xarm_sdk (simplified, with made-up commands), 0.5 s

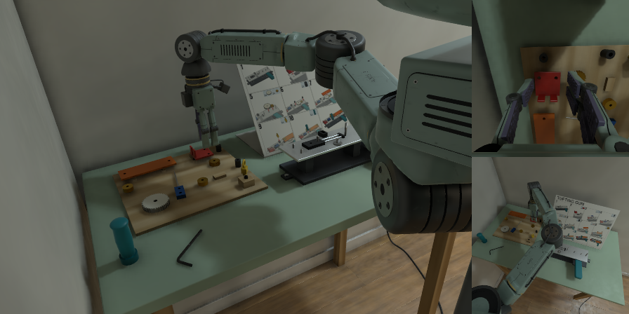R 850 -35 69, -1 0 -100, -99 17 1, 54. Base. Camera 58 382 457, 75 -48 -46, -58 -81 -9
arm.set_servo_cartesian([850.1, -35.3, 69.0, 179.5, -0.1, -99.7])
arm.set_gripper_position(384)
base.move(0.0, 0.0, 0.0)

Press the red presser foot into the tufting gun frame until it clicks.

arm.set_servo_cartesian([856.0, -32.2, 54.3, 180.0, 0.0, -99.7])
arm.set_gripper_position(455)
base.move(-0.1, 0.0, 0.0)
